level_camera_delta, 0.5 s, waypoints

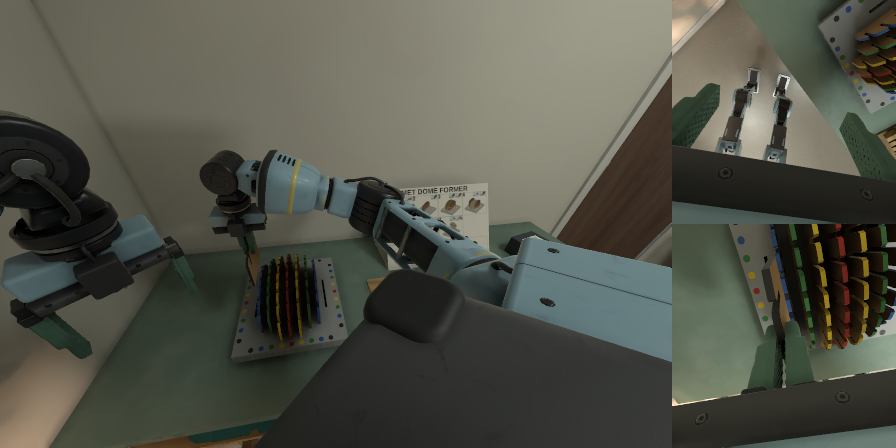R -220 374 436, 0 100 7, 99 -1 16, 5. L -261 267 182, 0 100 0, 66 0 75, 110. Base. Head -49 34. Camera 625, 0 56 83, 100 0 0

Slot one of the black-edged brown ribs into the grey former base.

R477580502500500501495 L500500500 B500500500
